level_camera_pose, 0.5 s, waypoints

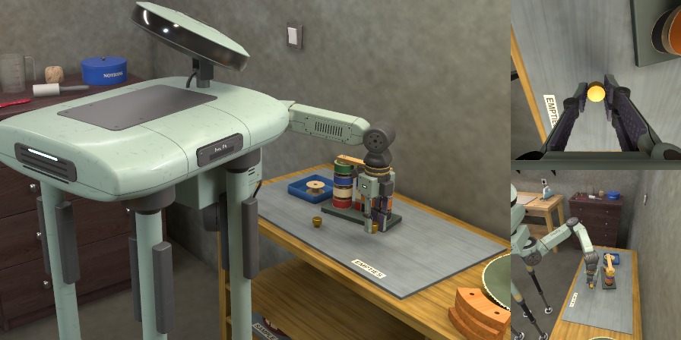R 313 796 1606, 0 100 0, 82 -1 58, 25. Base. Camera 866, 0 37 93, 100 0 0
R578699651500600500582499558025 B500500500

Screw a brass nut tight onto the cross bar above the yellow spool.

R585667665500600500555499584020
